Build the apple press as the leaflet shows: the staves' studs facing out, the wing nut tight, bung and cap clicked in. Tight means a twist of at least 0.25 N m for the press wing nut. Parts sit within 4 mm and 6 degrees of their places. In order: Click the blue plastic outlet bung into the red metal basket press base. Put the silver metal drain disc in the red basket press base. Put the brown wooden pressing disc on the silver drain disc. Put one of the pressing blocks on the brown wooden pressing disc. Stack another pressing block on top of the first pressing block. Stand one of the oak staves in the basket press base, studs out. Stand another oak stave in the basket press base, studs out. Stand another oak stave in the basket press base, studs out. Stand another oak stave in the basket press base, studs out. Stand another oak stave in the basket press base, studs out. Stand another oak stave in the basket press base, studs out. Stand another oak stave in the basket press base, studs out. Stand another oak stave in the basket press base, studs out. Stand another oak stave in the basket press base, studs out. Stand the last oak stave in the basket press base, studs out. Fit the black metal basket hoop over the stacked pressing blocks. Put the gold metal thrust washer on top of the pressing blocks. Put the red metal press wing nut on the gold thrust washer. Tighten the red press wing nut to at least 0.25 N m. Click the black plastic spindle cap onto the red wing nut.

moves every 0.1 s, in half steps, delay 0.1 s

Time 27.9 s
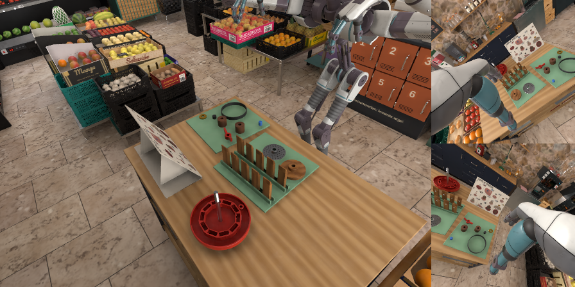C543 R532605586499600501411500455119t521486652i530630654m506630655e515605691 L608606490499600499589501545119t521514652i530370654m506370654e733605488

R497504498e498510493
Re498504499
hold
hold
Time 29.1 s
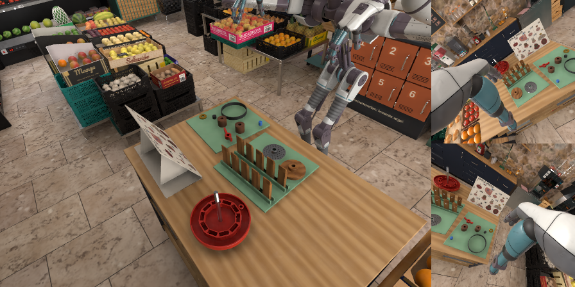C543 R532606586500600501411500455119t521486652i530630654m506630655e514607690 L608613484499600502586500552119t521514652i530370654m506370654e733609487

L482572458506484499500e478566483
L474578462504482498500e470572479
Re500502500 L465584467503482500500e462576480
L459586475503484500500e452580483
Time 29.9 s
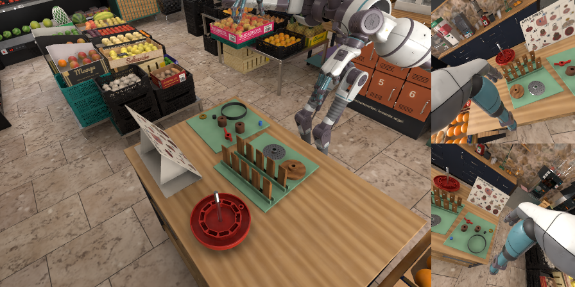C543 R532606586500600501411500455119t521486652i530630654m506630655e514607690 L592646473499600509572495570119t521514652i530370654m506370654e717640479

L424568522496490499500e418556491
L424556529493492499500e418548494
L426548533493494499500e421540497
L430538534493496499500e424534499
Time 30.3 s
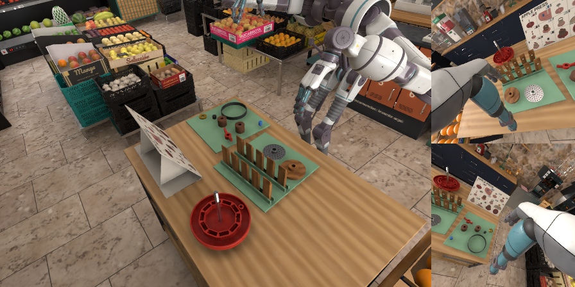C543 R532606586500600501411500455119t521486652i530630654m506630655e514607690 L577659477499600506567496574119t521514652i530370654m506370654e700653477

L437532535493496502500e429530503
L446524534493498502500e442522503
R500500500 L455518528493498502500e452512503
L465510521e463508502
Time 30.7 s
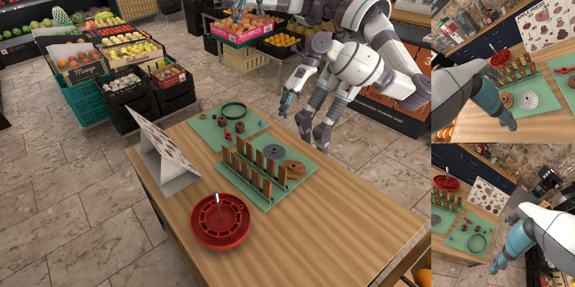C543 R532606586500600501411500455119t521486652i530630654m506630655e514607690 L564665483499600501565500576119t521514652i530370654m506370654e685659477

L478508515497500500500e473506502
L488504509497500500500
hold
hold
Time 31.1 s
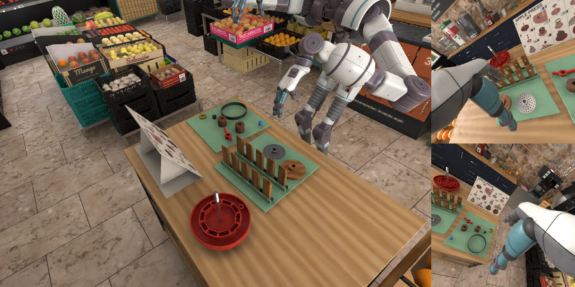C543 R532606586500600501411500455119t521486652i530630654m506630655e514607690 L560666486498600499565502576119t521514652i530370654m506370654e679660477

hold
hold
Ri498500500m500484500
Ri495500500m500452488
Ri493500499m502431459
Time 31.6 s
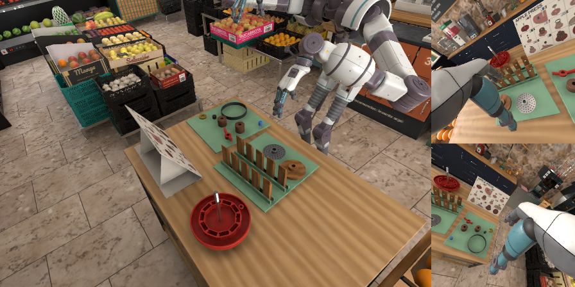C543 R532606586500600501411500455119t521486652i530630654m506627655e514607690 L560667486498600499565502576119t521514652i530370654m506370654e679660477

Ri494500499m503443442
Rm503471452
Rm501493476
Rm500499493
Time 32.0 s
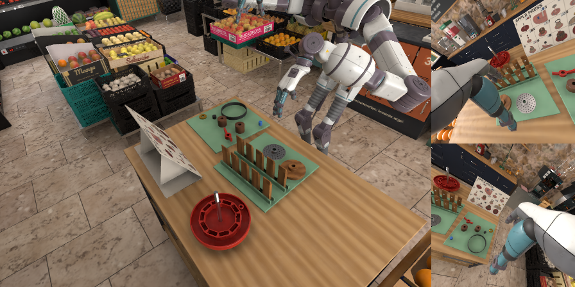C543 R532606586500600501411500455085t521486652i522629653m508556600e514607690 L560667486498600499565502576119t521514652i530370654m506370654e679660477

Rm500500498
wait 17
Lm500501500
Li498500500m500515501
Li495500500m500553484
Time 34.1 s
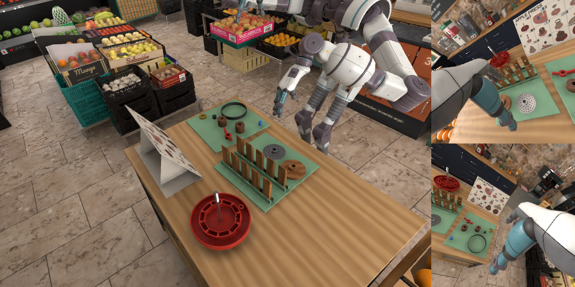C543 R532606586500600501411500455085t521486652i522629653m508554593e514607690 L560666486498600499565502576119t521514652i530370654m506370654e679660477

Li493500499m502570455
Li494500499m503556445
Lm502525459
Lm501506482
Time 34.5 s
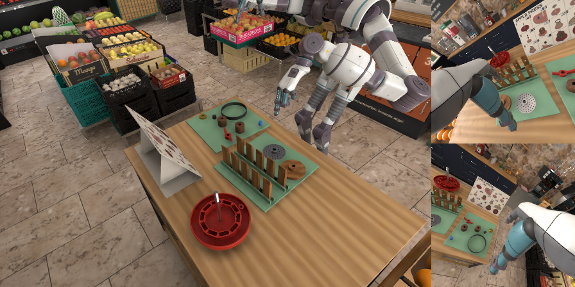C543 R532606586500600501411500455085t521486652i522629653m509554593e514607690 L560666486498600499565502576086t521514652i523371653m508443607e679660477

Lm500502492
Lm500500494
hold
hold
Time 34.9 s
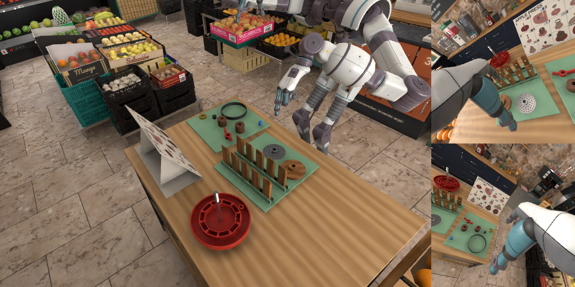C543 R532606586500600501411500455085t521486652i522629653m509554593e514607690 L560666486498600499565502576085t521514652i522371653m508446594e679660477

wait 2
B501501500
B504504501
B510508503
B517513504
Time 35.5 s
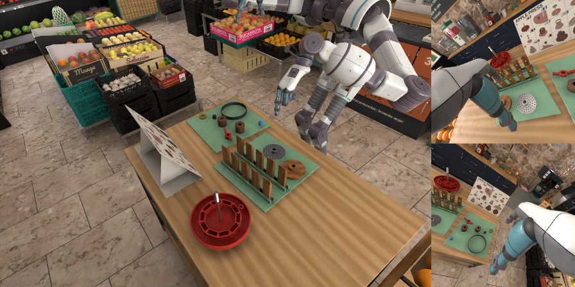C543 R532606585500600501411500454085t521486652i522629653m509554593e514607689 L560666485498600499565502576085t521514652i522371653m508446593e679660476

B524519506
B529524507
B534528509
B538531510
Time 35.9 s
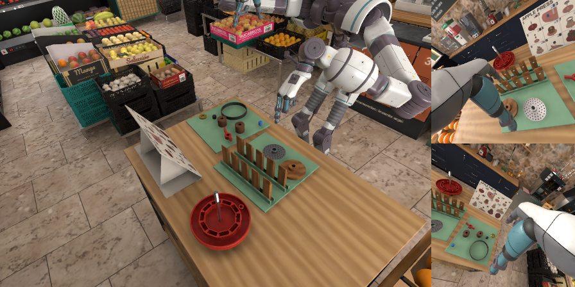C543 R527606571500600501412500453085t521486652i522629653m509554593e509607676 L557666471498600499563502577085t521514652i522371653m508446593e677660466

B541534511
B544536511
B546538511
B548539512
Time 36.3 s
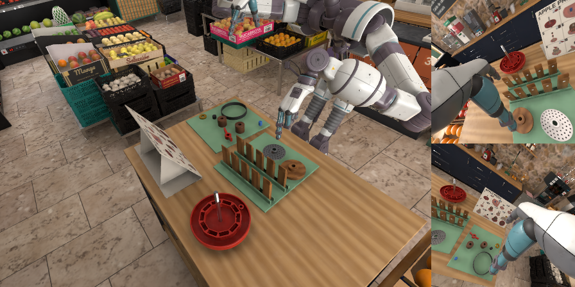C543 R521606545500600501413500450085t521486652i522629653m509554593e499607651 L554666447498600499561502579085t521514652i522371653m508446593e674660447

B548540512
B547539512
B546538512
B544536512
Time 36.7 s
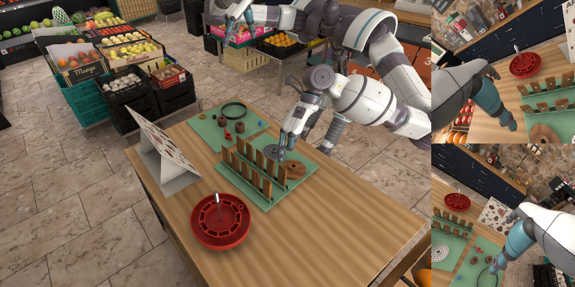C543 R514606516500600501415500447085t521486652i522629653m509554593e489607622 L551667419498600499558502581085t521514652i522371653m508446593e671660423

B541533510
B537530509
B532526508
B527522507
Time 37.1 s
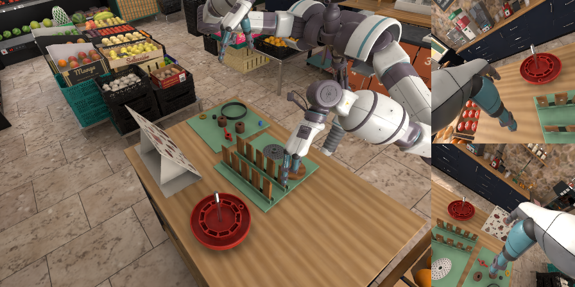C543 R510606492500600501417501445085t521486652i522629653m509554593e481607596 L549667395499600499556502583085t521514652i522371653m508446593e669660403

B522518506
B516513504
B509508502
hold
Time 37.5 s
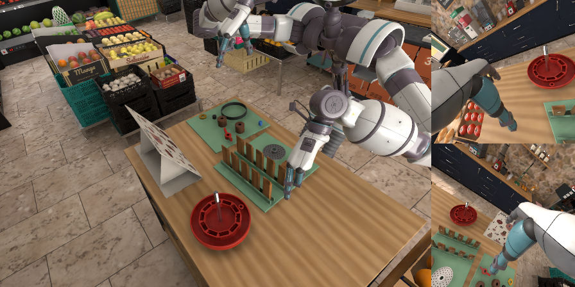C543 R508606479500600502418501443085t521486652i522629653m509554593e477607581 L549667384498600499554502584085t521514652i522371653m508446593e668660392

hold
hold
hold
hold
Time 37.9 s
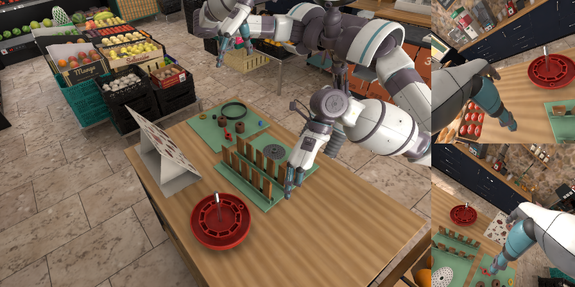C543 R508606480500600501418500443085t521486652i522629653m509554593e477607580 L549666384498600499554502584085t521514652i522371653m508446593e668660391

hold
hold
hold
hold
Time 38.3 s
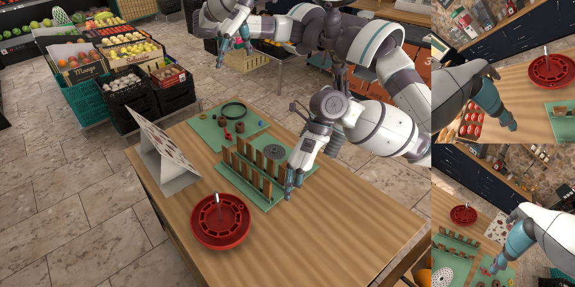C543 R508606479500600501418500443085t521486652i522629653m509554593e477607580 L549667384499600499554502584085t521514652i522371653m508446593e668660391

hold
hold
hold
hold
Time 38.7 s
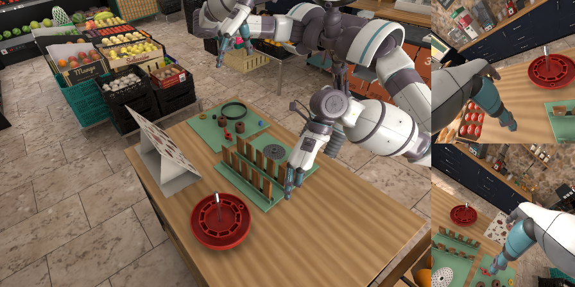C543 R508606480500600501418500443085t521486652i522629653m509554593e477607580 L549666384498600499554502584085t521514652i522371653m508446593e668660391

hold
hold
hold
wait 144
R491508511500498500500t500503501i499489502e500492526
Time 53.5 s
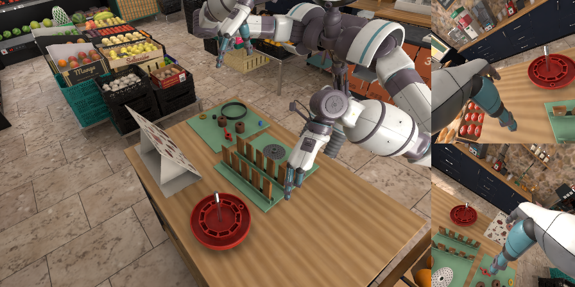C543 R508606480500600501418500443085t521486652i522629653m509554593e477607580 L549666384498600499554502584085t521514652i522371653m508446593e668660391

R484520523500496500500t500507501i499486502e500484558
R482542539499486502500t500510501i500484501e496504589
R488562551497474500500t500511500i500488500e496536596
R498574554497462500500t500510500i500489500e495562603
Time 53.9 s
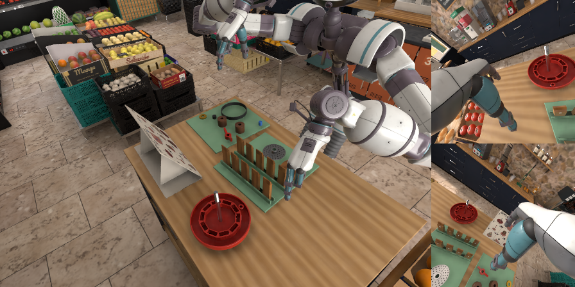C543 R505612485498600501422500438069t522495653i521613654m509554593e477606590 L549667384498600499554502584085t521514652i522371653m508446593e668660391

R506580553497452500500t500510500i500490500
R514580550497448500500t500511500i500489500
R518580548497446500500t500511500i500489500
R523580546497446500500t500512500i501489500
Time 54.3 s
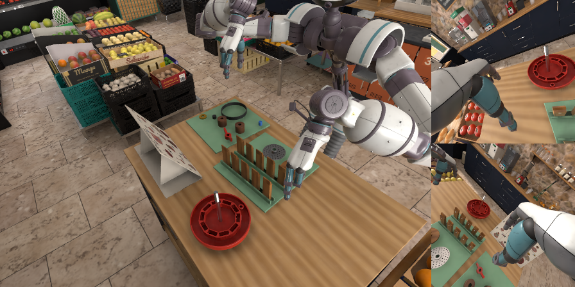C543 R507628495498600499447498415049t522507653i521600654m509554593e476620611 L549666384498600499554502584085t521514652i522371653m508446593e668660391

R525580545498446499500t500511500i501489500
R528580542497448498500t500511500i501490500
R529580541497448498500t500510500i500496500
R532582540497446498500t500510500i500497500e536546587
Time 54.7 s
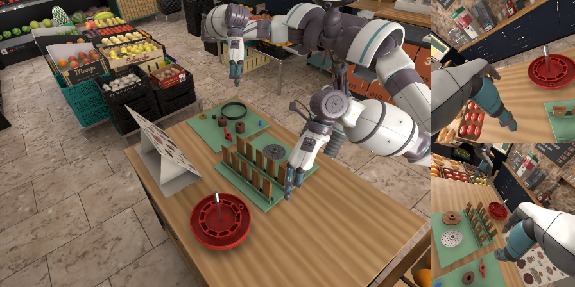C543 R512644504498600496482496402030t522521653i523588654m509554593e481634630 L549666384498600499554502584085t521514652i522371653m508446593e668660391

R532582540497446498500t500498500i499500500
R533580539497446498500t500505499i501490499m500500498
R533580539497446498500t499500500i500500501m500500499
R534580537497446498500t500505500i500500501m500500501
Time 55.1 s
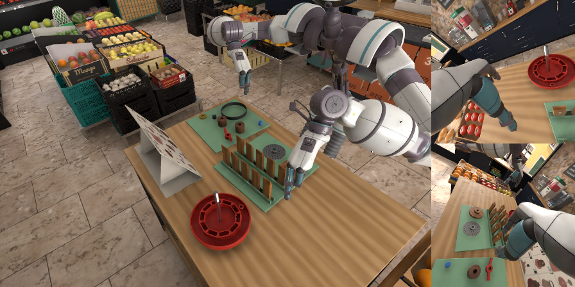C543 R519661513500600494520494402022t522526653i523583654m509554592e488642645 L549666384498600499554502584085t521514652i522371653m508446593e668660391

R536580536498446496500t500504500m500500501
R537580534498446496500t501509499i501492498m500500499
R537580534498448496500t500502500i500500499m499500500
R535582533498448496500m500500501e511530506
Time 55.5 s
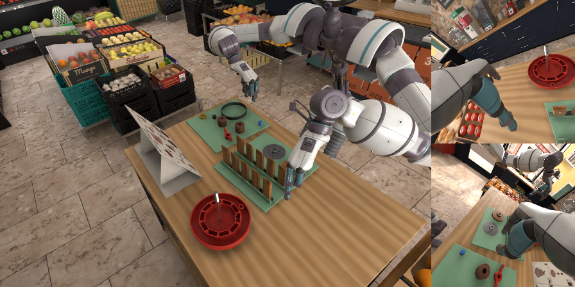C543 R527677520505600492555491417015t522532653i523581654m509554592e493649653 L549666384498600499554502584085t521514652i522371653m508446593e668660391

R536582531498446496500i499505501m500500501e505532497
R536582528500446497500
R536582528501448496500
R536582526501450496500
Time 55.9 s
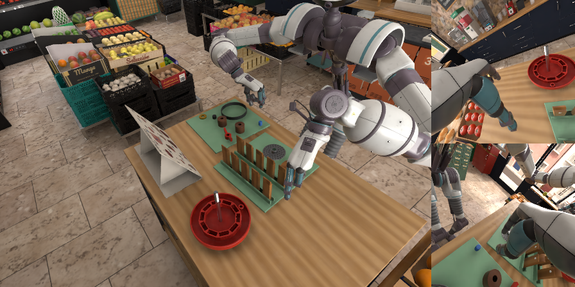C543 R534694527510599493582488444019t521531653i523586655m509554593e495656653 L549666384498600499554502584085t521514652i522371653m508446593e668660391

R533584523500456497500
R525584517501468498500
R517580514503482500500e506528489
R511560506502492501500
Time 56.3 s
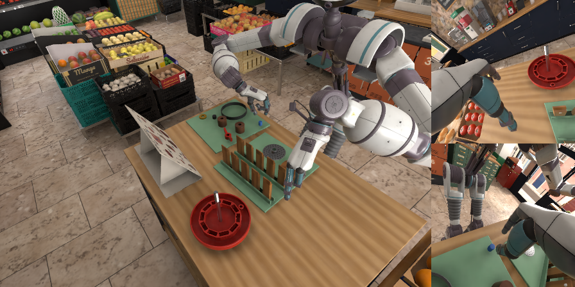C543 R540711532514599496594486468019t521531653i522586655m509554593e495666649 L549666384498600499554502584085t521514652i522371653m508446593e668660391

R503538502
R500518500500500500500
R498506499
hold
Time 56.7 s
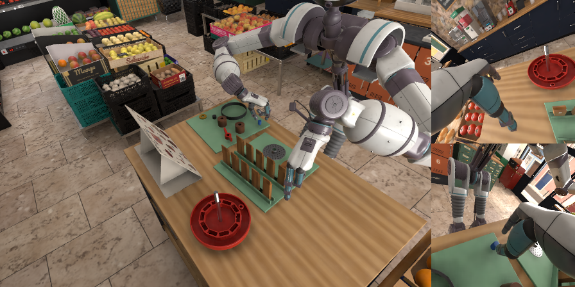C543 R541718532514599496594486470019t521531653i522586655m509554593e496669649 L549667384498600499554502584085t521514652i522371653m508446593e668660391

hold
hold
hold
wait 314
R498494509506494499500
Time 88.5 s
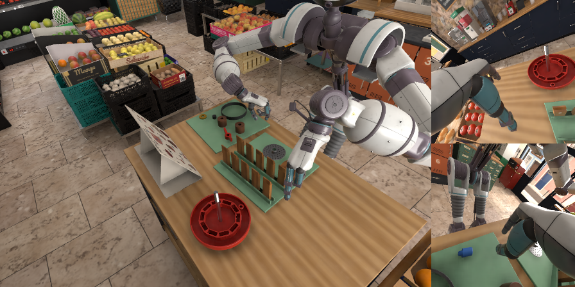C543 R541718532513599496594486470019t521531653i522586655m509554593e496669649 L549666384498600499554502584085t521514652i522371653m508446593e668660391

R495490519514488498500
R491486524530474498500
R491482528546462500500
R486478530558452505500
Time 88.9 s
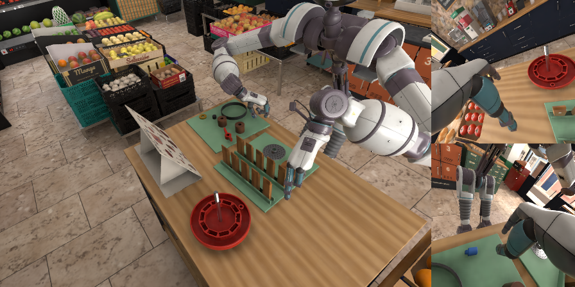C543 R540717536514599507597488477019t521531653i522586655m509554593e494669644 L549666384498600499554502584085t521514652i522371653m508446593e668660391

R485478532564448510500e451506365
R486486534564448515500
R486498537562452518500e468494386
R492520532549462518500e472476406
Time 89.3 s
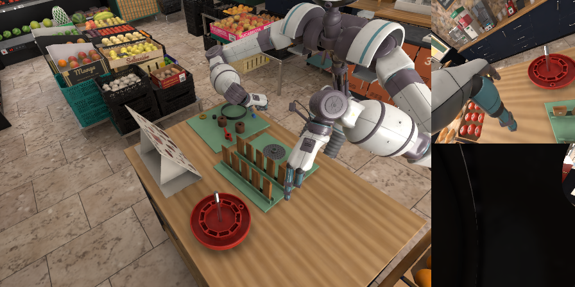C543 R536712545498587548600497509019t521530653i522586655m509554593e486671620 L549667384499600499554502584085t521514652i522371653m508446593e668660391

R497536523536472516500e474462423
R500536513521484509500e483470451
R499526504e491482475
R499514502e498492493
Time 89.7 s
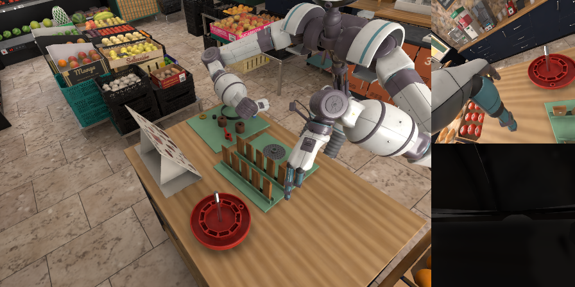C543 R534717551477570567595502530019t521531653i522586655m509554593e481665604 L549666384499600499554502584085t521514652i522371653m508446593e668660391

R499506502499500502500
hold
hold
hold
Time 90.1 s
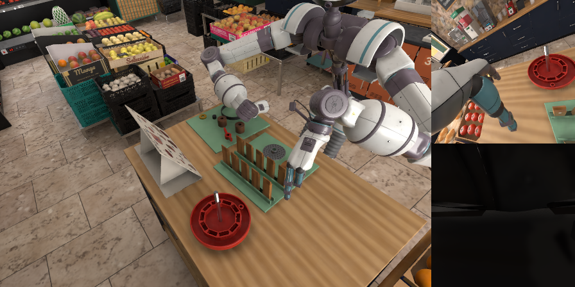C543 R534719551476570568595503530019t521530653i522586655m509554593e481664603 L549666384498600499554502584085t521514652i522371653m508446593e668660391

hold
hold
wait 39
R501504498
R501508498e495490493
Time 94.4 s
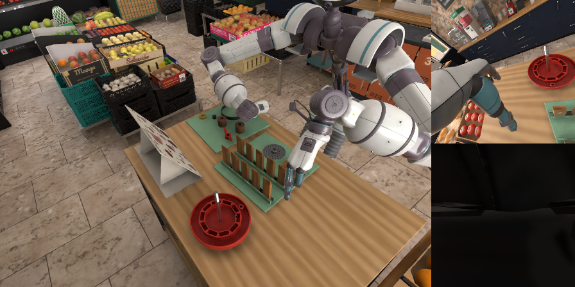C543 R534719551476570567595503530019t521530653i522586655m509554593e481664604 L549666384498600499554502584085t521514652i522371653m508446593e668660391

R502512501e495482491
R500510500e495480491
R501512498e495484491
R501512498500500497500e495486491
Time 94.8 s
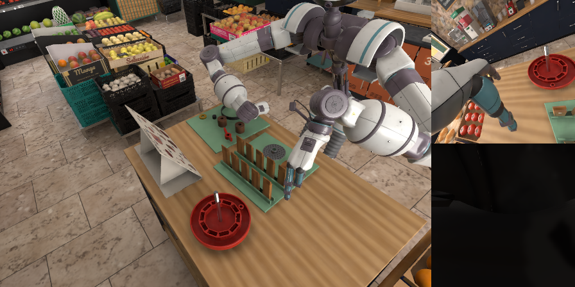C543 R534721551476570568595503530019t521530653i522586655m509554593e480662602 L549666384498600499554502584085t521514652i522371653m508446593e668660391

R500510500e496486489
R500510500e496484492
R500512500e495484491
R500512500e496484489
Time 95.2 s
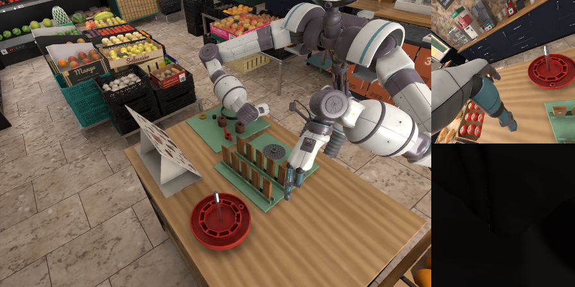C543 R534724551477570568595502530019t521531653i522586655m509554593e479659600 L549666384499600499554502584085t521514652i522371653m508446593e668660391

R500512500e496486489
R500510500e496484489
R500512500e496484489
R500512500e496484489
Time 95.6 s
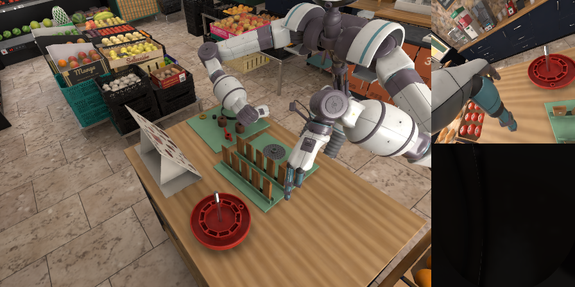C543 R534726551477570568595502530019t521531653i522586655m509554593e478656598 L549667384499600499554502584085t521514652i522371653m508446593e668660391

R500510500e497484488
R500510500e497486488
R498510499e499490489
R500512500
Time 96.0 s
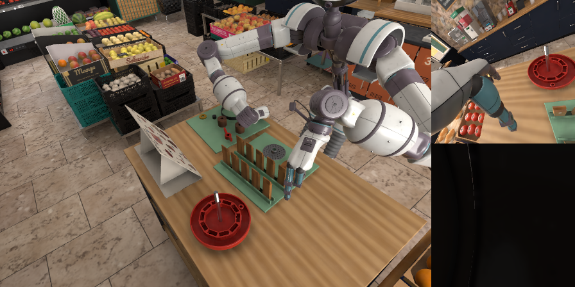C543 R534728551477570568595502530019t521530653i523586655m509554593e477652595 L549666384498600499554502584085t521514652i522371653m508446593e668660391

R500500500
R499498502
Rt499501500
hold
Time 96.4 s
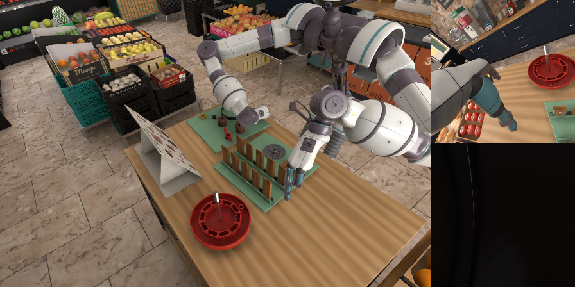C543 R534728551477570568595502530019t522530653i523585655m509554593e477652595 L549667384498600499554502584085t521514652i522371653m508446593e668660391

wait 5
Ri500500499
hold
hold
hold
Ri500500501
hold
hold
hold
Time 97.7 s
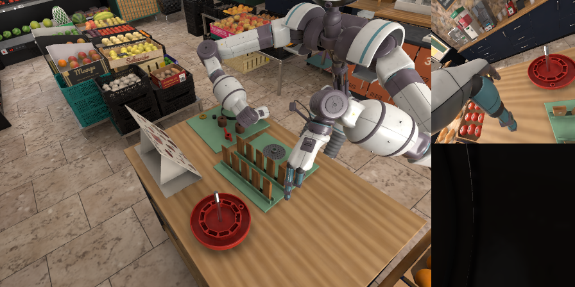C543 R534728551477570568595502530018t521531653i523585655m509554593e477652595 L549666384498600499554502584085t521514652i522371653m508446593e668660391

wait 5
Rt500501500i500498500
Rt500504500i500494500
Rt500505500
Ri501494500
Rt500504500i501494500
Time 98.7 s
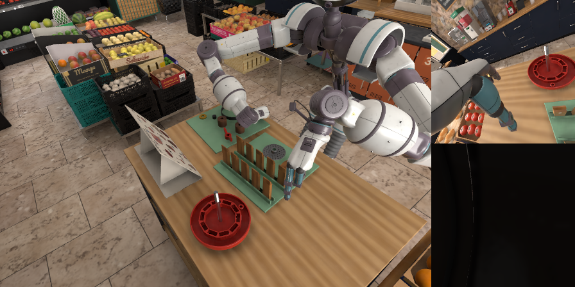C543 R534728551477570568595502530012t522535653i523580655m509554593e477652595 L549666384498600499554502584085t521514652i522371653m508446593e668660391

Rt500503500i501494500
Rt500504500i501494500
Rt500499500i501494500
Rt500501500i500497499
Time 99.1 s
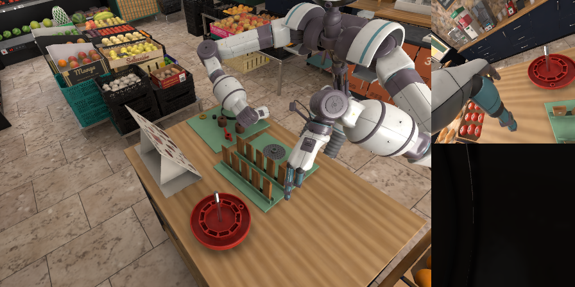C543 R534728551477570568595502530006t522538653i524575656m509554593e477652595 L549666384498600499554502584085t521514652i522371653m508446593e668660391

Rt500505499i500494498m500500497
R500500500t501509498i501495498m500499496
R500488500i501495498
R500474500t500509498i501493498m500500496
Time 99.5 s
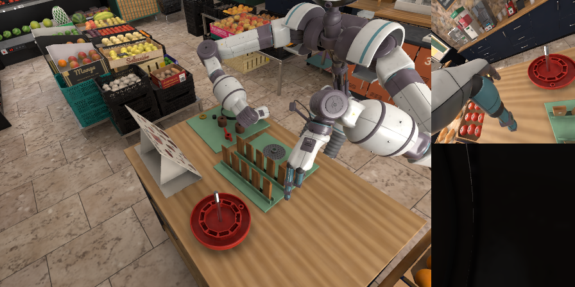C543 R534728551477570568595502530005t522538653i524573655m509554590e477652595 L549667384498600499554502584085t521514652i522371653m508446593e668660391

R497462500482496494500m500500496
R493460502460492486500m500500496
R488462503442488480500t501507498m500500496
R485470503430486476500
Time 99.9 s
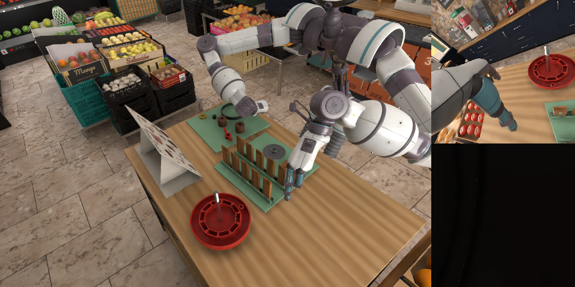C543 R533721550480583553594502533004t521539653i524573655m509554586e476648603 L549667383498600499554502584085t521514652i522371653m508446593e668660391

R486478499425486472500t502507498m500500496e532478647
R487484494425486469500e542482647
R487488490428486466500m500500496e551492639
R489492489427486463500e558500633
